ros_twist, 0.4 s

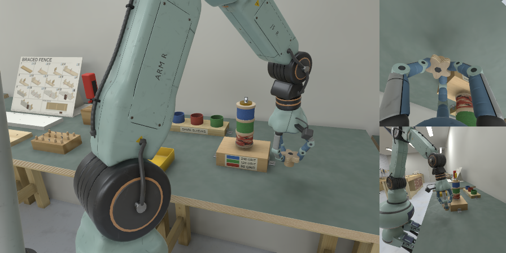R 371 -245 87, 11 -7 -99, 1 100 -7, 27, tips 0 -32 147, 14 9 145, -14 8 145. Base. Camera -312 -226 458, 86 33 -40, 34 -94 -5

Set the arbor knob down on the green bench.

twist: {linear: {x: -0.006, y: -0.010, z: -0.115}, angular: {x: -0.02, y: 0.01, z: 0.00}}
gripper: {position: 0.012}
thumb: {thumb_x: 0.000, thumb_y: 0.000, thumb_z: 0.000}
index: {index_x: 0.003, index_y: -0.001, index_z: 0.000}
middle: {middle_x: -0.002, middle_y: 0.001, middle_z: 0.001}
cmd_vel: {linear: {x: 0.000, y: 0.000}, angular: {z: 0.000}}
